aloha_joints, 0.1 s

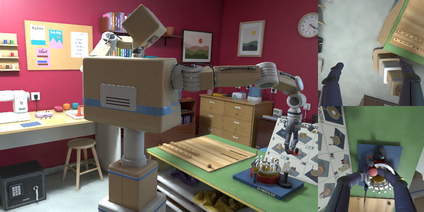R joints 106 66 -133 50 -71 23 -82, 329 -661 963, 0 0 -100, -93 37 -1, 12, tips 0 -9 145, 0 19 147. L joints 129 21 -125 73 -83 39 -136, 455 281 1162, 0 0 -100, 0 -100 0, 126, tips 0 75 146, 0 -74 147. Torso joints 579. Base. Camera -990 -686 1380, 86 48 -19, 49 -87 2
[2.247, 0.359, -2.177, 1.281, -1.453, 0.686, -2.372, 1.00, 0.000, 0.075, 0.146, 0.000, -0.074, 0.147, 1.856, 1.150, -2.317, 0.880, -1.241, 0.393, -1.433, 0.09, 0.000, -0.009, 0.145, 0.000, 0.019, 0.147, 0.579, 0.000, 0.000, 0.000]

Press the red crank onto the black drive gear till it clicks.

[2.249, 0.357, -2.174, 1.283, -1.454, 0.685, -2.369, 1.00, 0.000, 0.075, 0.146, 0.000, -0.074, 0.147, 1.847, 1.167, -2.310, 0.899, -1.229, 0.382, -1.428, 0.00, 0.000, 0.011, 0.134, 0.000, -0.017, 0.128, 0.579, 0.000, 0.000, 0.000]
